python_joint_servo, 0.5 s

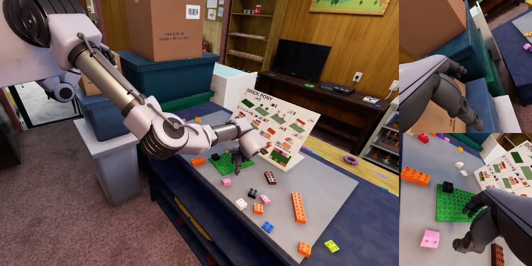R joints 2 50 70 81 -55 -56, 423 -576 76, 0 -1 -100, 88 48 -1, 58, tips 15 10 124, 24 83 125, 5 83 125, -11 40 65, -27 37 59. L joints 20 2 131 2 -114 1, 470 275 353, 0 0 -100, -100 0 0, 96, tips 15 12 123, 26 -105 124, 5 -106 125, -16 -106 122, -40 -102 103. Torso joints 700. Base. Camera -218 -749 642, 73 42 -53, 52 -85 5
right.servo_j([0.030, 0.867, 1.224, 1.417, -0.955, -0.986])
right.gripper.move(0.058)
right.move_thumb(0.015, 0.010, 0.124)
right.move_index(0.024, 0.083, 0.125)
right.move_middle(0.005, 0.083, 0.125)
right.move_ring(-0.011, 0.040, 0.065)
right.move_little(-0.027, 0.037, 0.059)
left.servo_j([0.357, 0.028, 2.281, 0.030, -1.991, 0.021])
left.gripper.move(0.096)
left.move_thumb(0.015, 0.012, 0.123)
left.move_index(0.026, -0.105, 0.124)
left.move_middle(0.005, -0.106, 0.125)
left.move_ring(-0.016, -0.106, 0.122)
left.move_little(-0.040, -0.102, 0.103)
torso.move(0.700)
base.move(0.000, 0.000, 0.000)

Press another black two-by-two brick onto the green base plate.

right.servo_j([-0.057, 0.950, 1.098, 1.515, -0.742, -0.830])
right.gripper.move(0.059)
right.move_thumb(0.015, 0.009, 0.124)
right.move_ring(-0.012, 0.041, 0.065)
right.move_little(-0.027, 0.038, 0.059)
left.servo_j([0.357, 0.026, 2.280, 0.028, -1.991, 0.019])
